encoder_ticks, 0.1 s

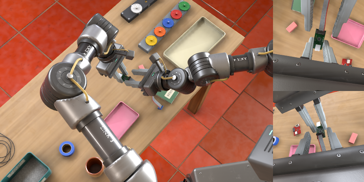R joints 86 -8 -98 87 -33 -32 -61, 535 255 132, 44 69 -58, 79 -61 -12, 42. L joints 107 35 -122 80 -65 39 8, 557 287 108, -21 -33 -92, -79 62 -4, 24. Torso joints 656. Camera -38 358 1314, 40 -9 -91, -15 -99 2
3030,1960,936,3038,1676,1683,1357,42,3262,2450,663,2960,1309,2493,2140,24,656

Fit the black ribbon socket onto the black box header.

2989,2007,982,3024,1703,1797,1381,42,3262,2450,663,2960,1309,2493,2140,0,656
